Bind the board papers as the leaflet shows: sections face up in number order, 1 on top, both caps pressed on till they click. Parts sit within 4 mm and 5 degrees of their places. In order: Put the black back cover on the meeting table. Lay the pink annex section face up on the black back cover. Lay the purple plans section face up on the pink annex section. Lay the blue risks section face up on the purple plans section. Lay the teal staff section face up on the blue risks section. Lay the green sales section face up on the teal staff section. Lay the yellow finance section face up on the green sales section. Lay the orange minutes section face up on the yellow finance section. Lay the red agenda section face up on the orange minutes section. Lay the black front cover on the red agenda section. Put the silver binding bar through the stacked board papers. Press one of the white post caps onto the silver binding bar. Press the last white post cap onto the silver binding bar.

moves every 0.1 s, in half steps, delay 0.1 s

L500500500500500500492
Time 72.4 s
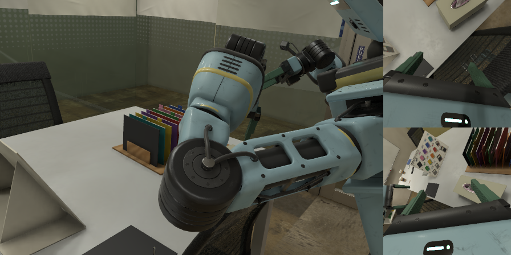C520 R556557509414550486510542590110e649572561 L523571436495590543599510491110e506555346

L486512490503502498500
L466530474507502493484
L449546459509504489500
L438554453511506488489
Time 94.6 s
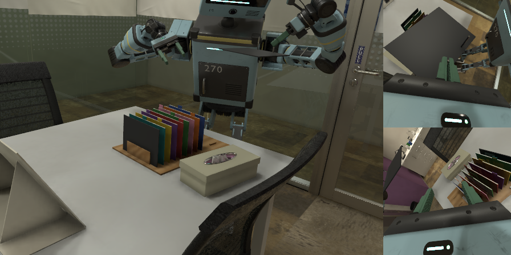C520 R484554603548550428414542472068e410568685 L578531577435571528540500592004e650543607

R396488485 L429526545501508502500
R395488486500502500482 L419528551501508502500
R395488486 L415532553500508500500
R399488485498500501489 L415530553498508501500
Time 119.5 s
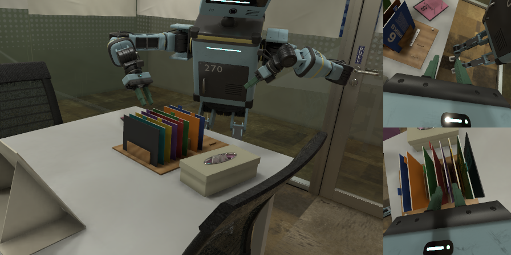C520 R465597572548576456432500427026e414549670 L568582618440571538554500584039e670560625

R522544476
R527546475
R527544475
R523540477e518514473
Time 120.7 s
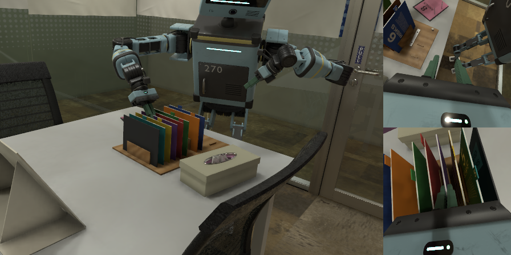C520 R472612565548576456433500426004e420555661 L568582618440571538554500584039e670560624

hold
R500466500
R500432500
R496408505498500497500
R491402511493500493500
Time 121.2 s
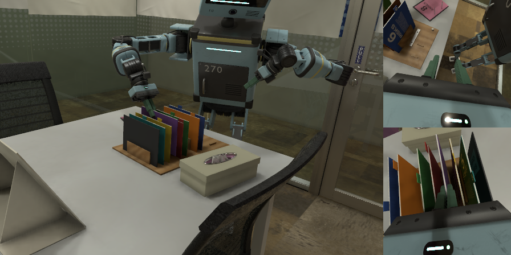C520 R472607565548576456433500426003e419552662 L567582618440571538554500584039e670560624

R480398520487498487500e472472545
R469402530483498482500
R464404536480500477500
R463410539482500476500
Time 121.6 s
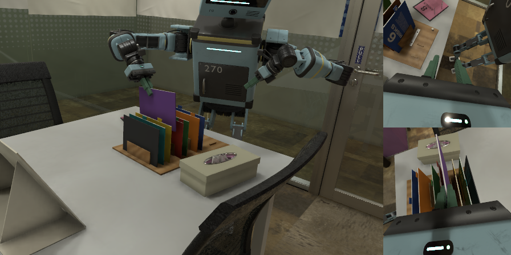C520 R468583569554567450433499426003e413547671 L568582618440571538554500584039e670560624

R468426550490500473500
R476446561498500472500
R486476569510502472500
R497506572521502474500
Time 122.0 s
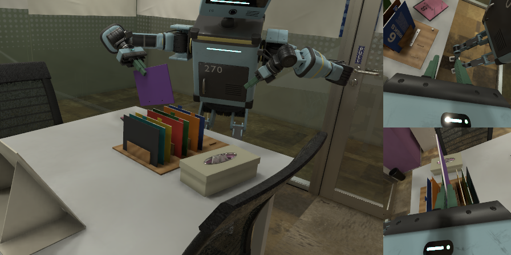C520 R461566580566551445433507426003e407548686 L568582618440571538554500584039e670560624

R504520572527502475500
R504522572528500474500
R500522569527500475500
R496526570527500475500
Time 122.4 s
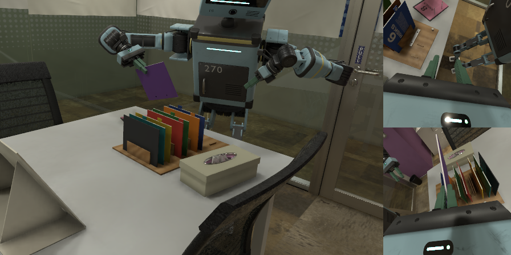C520 R460568594573548451434530431003e405549698 L568582618440571538554500584039e670560624

R493530569527502475500
R489534567527502475500
R485540565527500475500
R481546563527500475500
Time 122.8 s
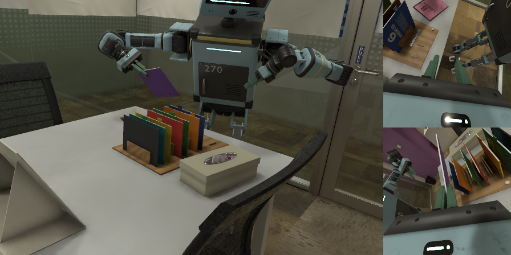C520 R459575611582542461443558442003e404550710 L568582618440571538554500584039e670560624

R475550560525502476500
R470554560526502478500
R468562560528500477500
R463566556527500475500
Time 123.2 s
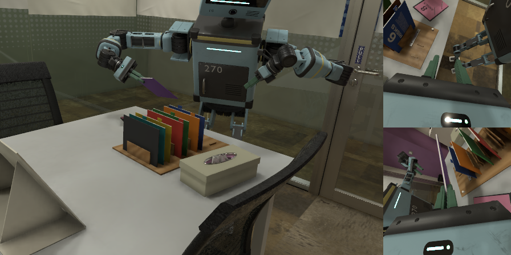C520 R453586625588534468455578457003e404551718 L568582618440571538554500584039e670560624

R461568554527502475500
R460570555525502476500
R460570555526500478500
R459570551526500478500
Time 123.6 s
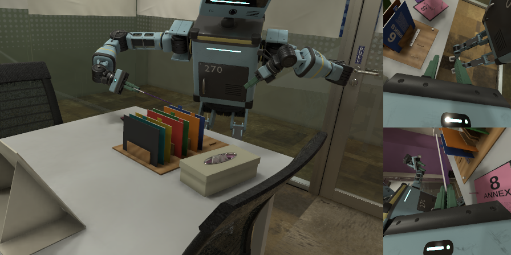C520 R445601637593523473470592475003e404552720 L568582618440571538554500584039e670560624

R468566543521502481500
R479562533516502485500e501522476
R487554520511500491500e501520473
R493544512505500497500e501520476
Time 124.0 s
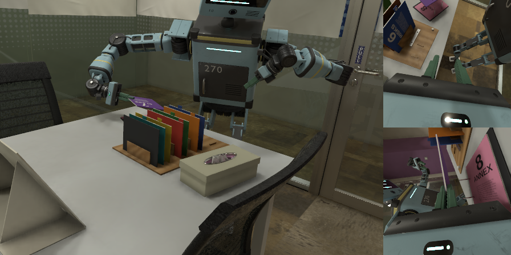C520 R437616647596513475484598491003e405557716 L567582618440571538554500584039e670560624

R500530507503500498500
R499514503
hold
hold
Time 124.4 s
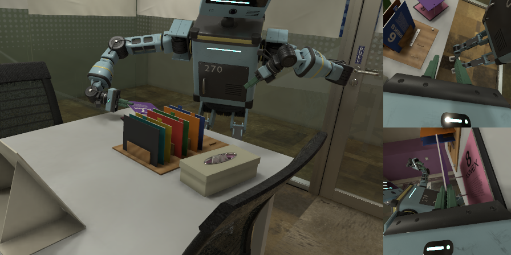C520 R436623649596512475486599494003e405561712 L568582618440571538554500584039e670560624

hold
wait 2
R501504497500496500500
R501510494500494500500
R501514494
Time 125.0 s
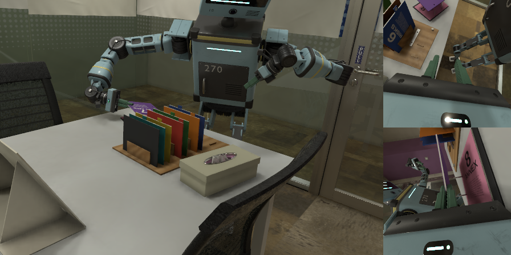C520 R436623649596512476486599494003e405561712 L568582618440571538554500584039e670560624

R499516498500498500500
R500514500
R501516502
R501520502497500507500
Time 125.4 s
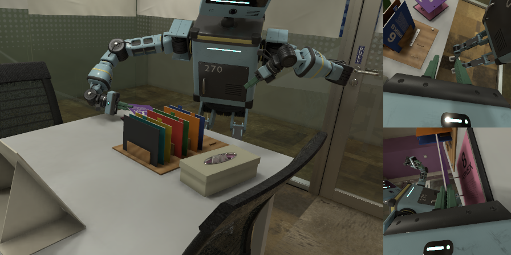C520 R436626648597512478486599493003e405564709 L568582618440571538554500584039e670560624

R501522502493500514500
R503518501493500514500
R501516502493500512500
R501512502494500509500
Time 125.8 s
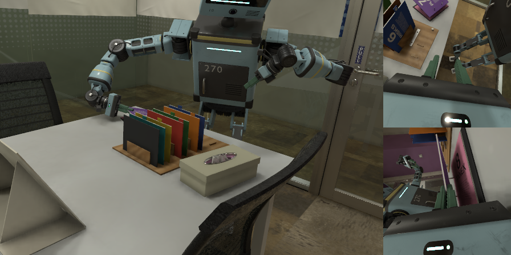C520 R437631648596518478479597490003e405564709 L568582618440571538554500584039e670560624

R500508500
R500504500499500503500
hold
hold
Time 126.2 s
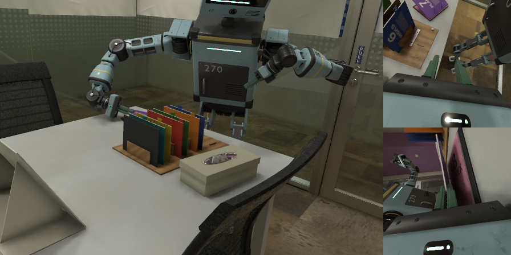C520 R437633648595522477475596487003e405563710 L568582618440571538554500584039e670560624

R499498498500500500513
R497498499500500500530
hold
R497500502500500500533
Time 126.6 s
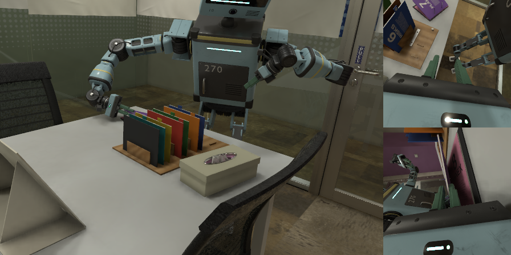C520 R437632648595522477474596487019e405563710 L568582618440571538554500584039e670560624

R492498503
R488498503500500500517
R482496505
R472492509500500500509
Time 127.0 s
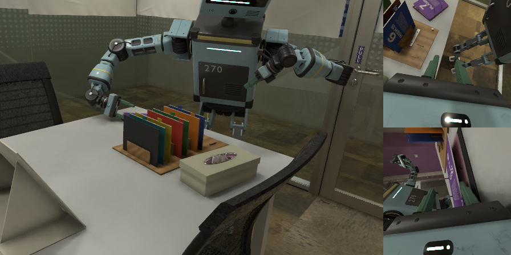C520 R435632649595522477474596487065e405563710 L568582618440571538554500584039e670560624

R457488511
R450484511498500501496
R478464500496498505500
R513444487492496510489
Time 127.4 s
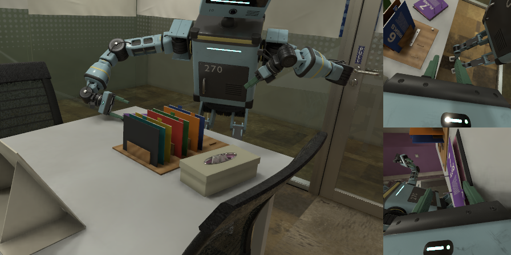C520 R427630651595522477474596487074e405563710 L568582618440571538554500584039e670560624

R542440470485496517500
R560448456480494525479
R565456453478492529500
R563462451477492530494
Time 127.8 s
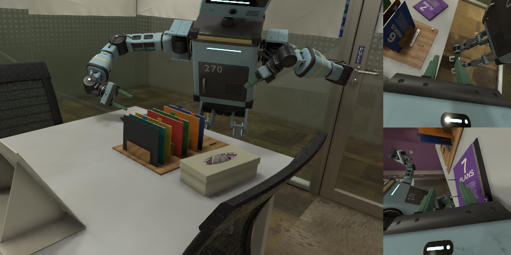C520 R435618645592532478463590476053e404555717 L568582618440571538554500584039e670560624

R565464450475492528500
R565466450477492527494
R563468451478492529500
R564470448478494529495
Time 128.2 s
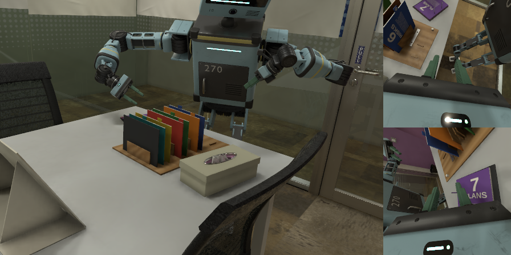C520 R449610634585547476447573458041e404552718 L568582618440571538554500584039e670560624

R564472448477494527500
R562474449475492528494e497498463
R562478449477492530500e498494453
R564482448477494530497
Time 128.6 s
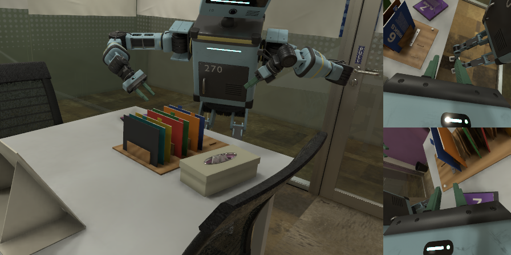C520 R462604624576558472437555445030e404552712 L568582618440571538554500584039e670560624

R562488449478492529500
R561488448478492529500
R561490448477494530500
R560492449477494527500
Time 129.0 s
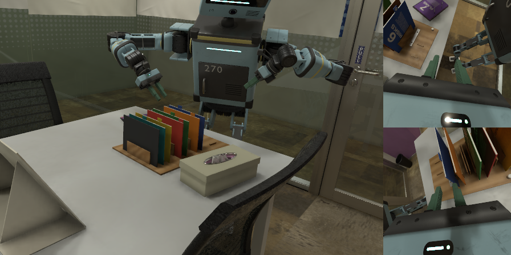C520 R476600613564568465432529433027e405552699 L568582618440571538554500584039e670560624

R551492457479494523500
R538494467485496517500
R521496481491498511500
R509498492
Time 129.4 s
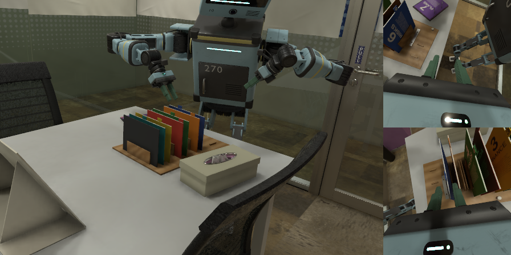C520 R488598603553573456432505427027e408552684 L568582618440571538554500584039e670560624

hold
hold
hold
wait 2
R511516491498500501494
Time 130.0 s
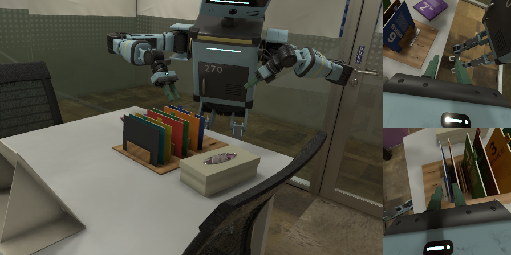C520 R490598602551573454433500426027e408551682 L568582618440571538554500584039e670560624

R521530481498498501492
R525540476e516512463
R526544473
R527542475
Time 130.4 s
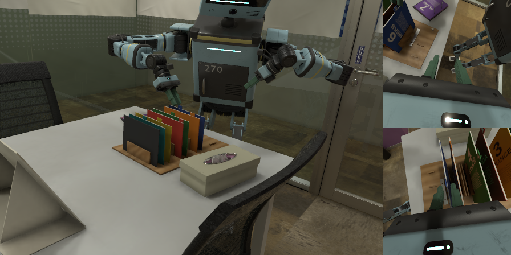C520 R494603598551573454433500426019e411554677 L568582618440571538554500584039e670560624

R525538479
R514522486
hold
hold
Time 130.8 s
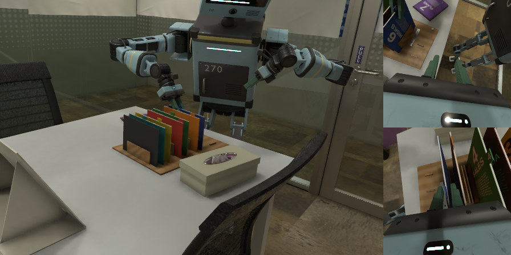C520 R499611594551573454433500425019e414558671 L568582618440571538554500584039e670560624

R498500501500500500482
hold
R500500500
hold
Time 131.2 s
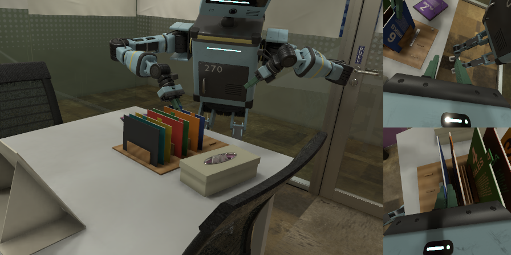C520 R499611594551573454433500426004e414558671 L568582618440571538554500584039e670560624

hold
hold
R501466502
R501432502
R498408501499500498500e491460508
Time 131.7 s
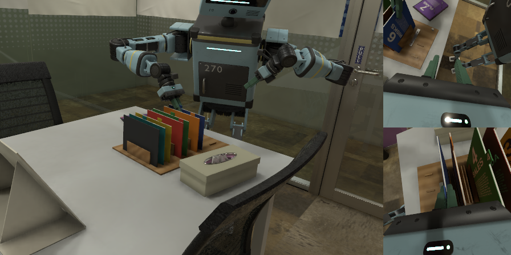C520 R499611594551573454433500426004e414557671 L568582618440571538554500584039e670560624

R494402506497500495500e488458518
R483412518498502487500e479468540
R468434531502504477500
R455470541511504473500
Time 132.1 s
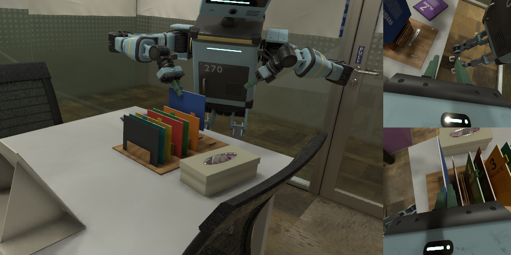C520 R497589596554570453433502426004e411549675 L568582618440571538554500584039e670560624

R452502546519504471500
R450516547522506471500
R450516547523506473500
R450516547523506473500
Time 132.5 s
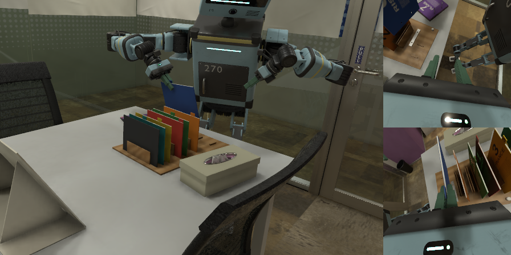C520 R488586604564564458432522430004e406551692 L568582618440571538554500584039e670560624

R450518547523506473500
R449520546522504471500
R449522546522504471500
R450524547523506473500
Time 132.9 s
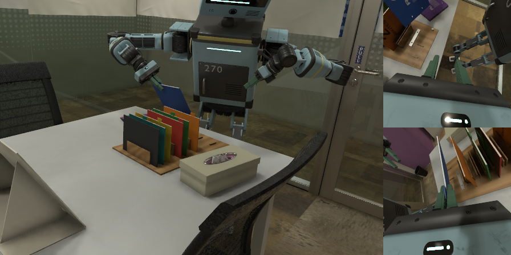C520 R475590616576555467437550440004e404552706 L568582618440571538554500584039e670560624

R450526547523506473500
R449528546523506473500
R448532544523506473500
R448534544523504473500
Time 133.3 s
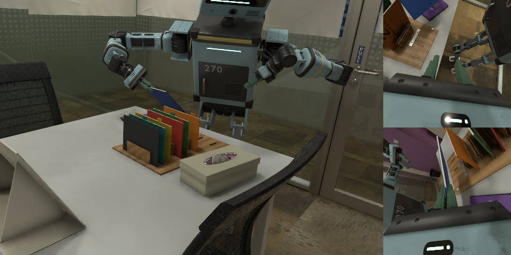C520 R465595624584545471446569452004e404552715 L568582618440571538554500584039e670560624

R448536544523504473500
R449538546523506473500
R449538546523506473500
R446540545521506474500
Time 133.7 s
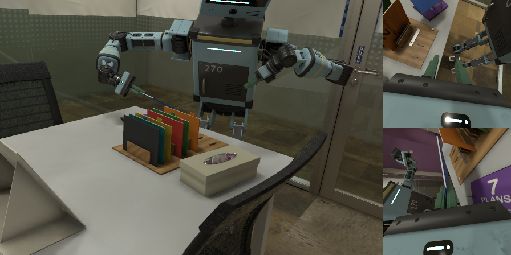C520 R453603634591532475461586468004e404553719 L568582618440571538554500584039e670560624

R448540541521506474500
R455544537521504477500
R465546530516502480500
R477546520510502486500
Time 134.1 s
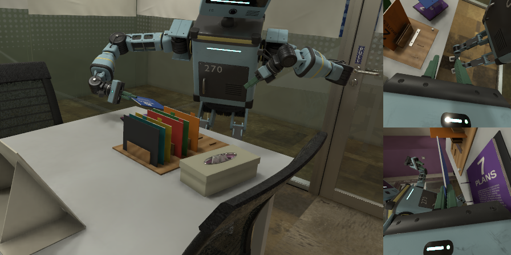C520 R440614645595517475480597487004e405556717 L568582618440571538554500584039e670560624

R486542512506502494500e501520476
R493528504
R497512499502500499500
hold
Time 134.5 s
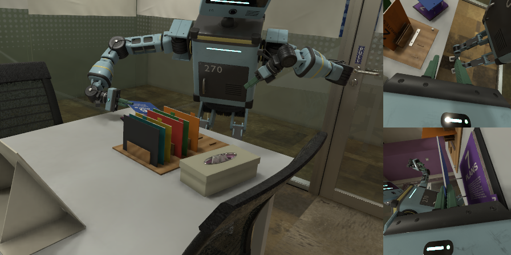C520 R436622648596512474486599493004e405561713 L568582618440571538554500584039e670560624

hold
R500500500
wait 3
R500506500
R498512501
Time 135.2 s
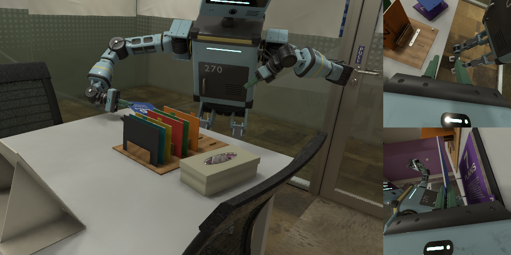C520 R436623648596511474486599494004e405561712 L568582618440571538554500584039e670560624

R498514501
R499514498
R500514500
R500516500498500501500
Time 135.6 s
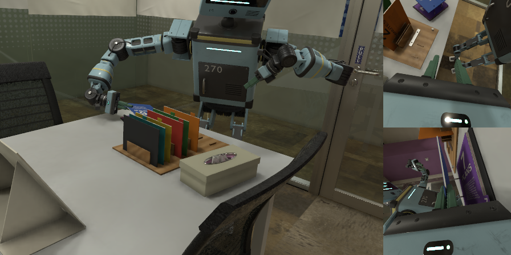C520 R436626648596511474487599494004e405563711 L568582618440571538554500584039e670560624

R500518500497500507500
R500522500493500514500
R500518500493500514500
R501516502493500512500
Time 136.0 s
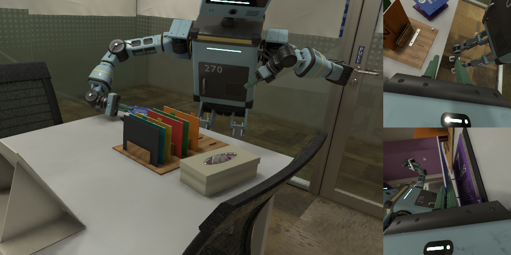C520 R436629648596514474484598492004e405564710 L568582618440571538554500584039e670560624

R500512500496500508500
R500506500499502506500
hold
R497500499498500501500
